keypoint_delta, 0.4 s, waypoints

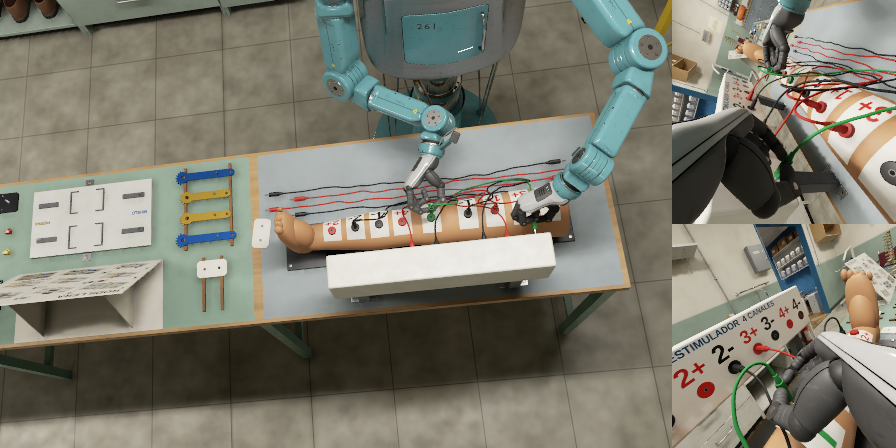R 20 1626 554, 36 38 -85, -91 -5 -40, 1, tips 18 35 106, 18 57 108, 7 44 65. L 248 1605 508, 3 93 -36, 100 0 8, 1, tips 17 -35 106, 19 -57 108, 7 -44 65. Base. Camera 1808, -12 94 31, 99 13 0

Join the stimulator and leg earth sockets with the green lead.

R498511498498497497507497500t501503499i500497499m500500500 L498504487492502502501502503t500496498i501503498m500500500
